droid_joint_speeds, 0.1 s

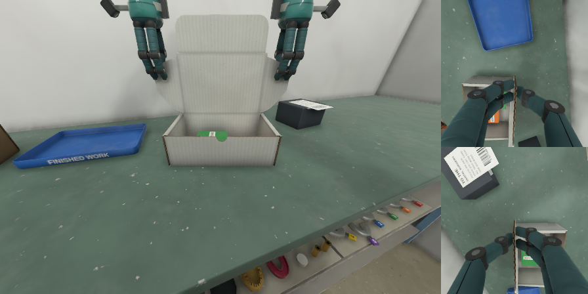R joints 93 37 -56 58 -100 101 38, 604 -149 1038, 6 0 -100, -100 -2 -6, 0, tips 0 -7 145, 12 7 146, -12 7 146. L joints 93 38 -57 59 -100 100 40, 603 151 1039, 7 0 -100, 100 2 7, 0, tips 0 8 144, 12 -6 146, -12 -7 146. Torso joints 481. Base. Head 0 30. Camera 199 0 1061, 87 0 -50, 0 -100 0

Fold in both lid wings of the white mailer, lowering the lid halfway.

[-0.04, 0.10, -0.03, 0.34, 0.10, 0.15, 1.37, 1.00, 0.000, 0.000, 0.000, 0.000, 0.000, 0.000, 0.000, 0.000, 0.000, -0.02, 0.05, 0.05, 0.25, 0.02, 0.19, 1.32, 1.00, 0.000, 0.000, 0.000, 0.000, 0.000, 0.000, 0.000, 0.000, 0.000, -0.003, 0.000, 0.000, 0.00, 0.00, 0.00]
